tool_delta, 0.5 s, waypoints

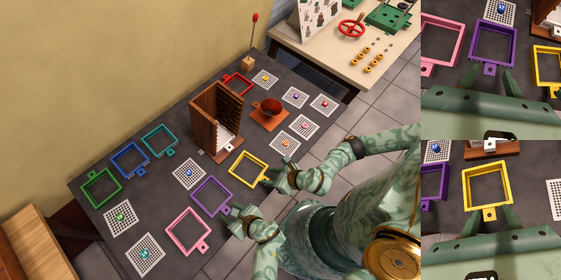R 219 845 286, -52 78 36, 57 0 82, 50. L 62 836 148, -45 77 46, 71 0 70, 54. Base. Camera 895, -1 88 47, 100 1 0

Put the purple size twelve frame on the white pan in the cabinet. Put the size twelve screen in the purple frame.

R558668490536492449497 L500501500500500500500 B500500500
